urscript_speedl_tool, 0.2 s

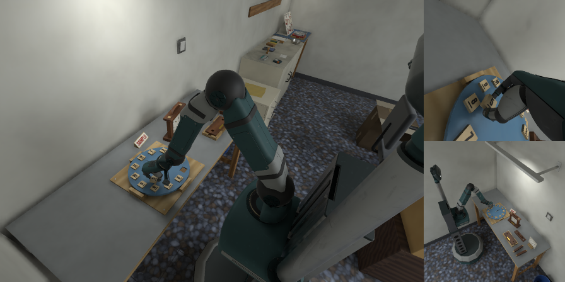R -196 770 555, 3 99 14, -97 -1 24, 14, tips 15 26 124, 15 66 125, 7 45 63. Base. Camera 847, 6 68 73, 100 -9 0

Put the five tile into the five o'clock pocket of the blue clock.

speedl(in_tool([-0.219, -0.177, 0.036, 0.09, -0.07, 0.40]), a=5)
rq_move(255)
set_thumb([0.000, 0.000, 0.000])
set_index([0.000, 0.000, 0.000])
set_middle([0.000, 0.000, 0.000])
set_base([0.000, 0.000, 0.00])
